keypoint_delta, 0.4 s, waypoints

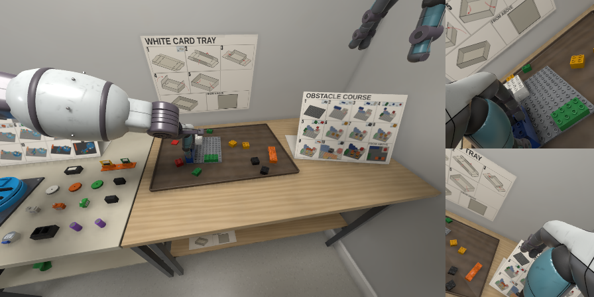R 310 37 346, 0 100 0, 3 0 100, 119, tips 21 -14 152, 30 130 154, 6 130 155. L -143 431 477, -1 100 3, 0 3 -100, 31, tips 21 -34 153, 29 -85 154, 6 -84 155. Base. Head 2 41. Camera 505, 0 66 75, 100 0 0

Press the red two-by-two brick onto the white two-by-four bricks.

R500500500t500500500 L500473500500500487500499513t500507500i500496500m500495500 B500500500
